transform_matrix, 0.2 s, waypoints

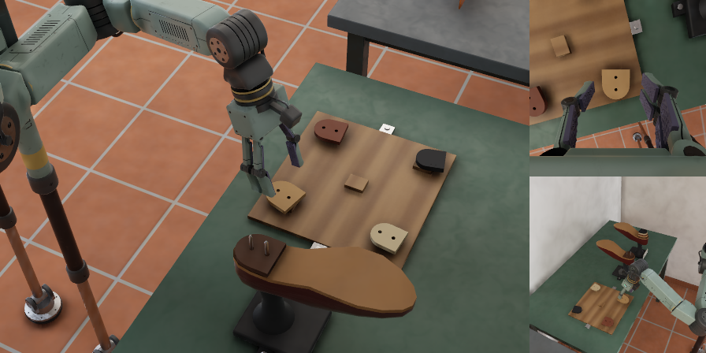R 532 336 80, 31 -1 -95, -3 -100 0, 70. Camera 1147 -345 1091, -46 48 -74, 75 66 -4
matrix: 0.949 -0.032 0.313 0.532 -0.030 -0.999 -0.013 0.336 0.314 0.003 -0.950 0.080; gripper: 0.070

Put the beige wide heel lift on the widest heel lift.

matrix: 0.950 -0.031 0.311 0.530 -0.030 -1.000 -0.009 0.338 0.312 -0.001 -0.950 0.069
